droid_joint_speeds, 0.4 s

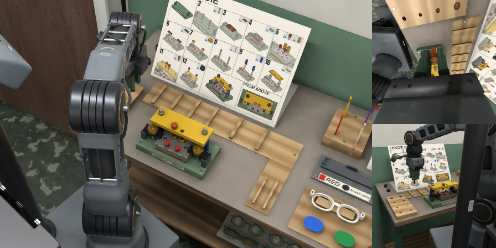R joints -38 2 109 0 69 116, 354 235 159, 0 1 -100, 98 22 0, 16. Torso joints 360. Base. Camera -248 -487 1152, 47 41 -78, 67 -74 1

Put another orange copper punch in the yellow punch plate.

[0.56, -0.39, 0.31, 0.00, 0.08, -0.56, 1.00, 0.000, 0.000, 0.000, 0.000]
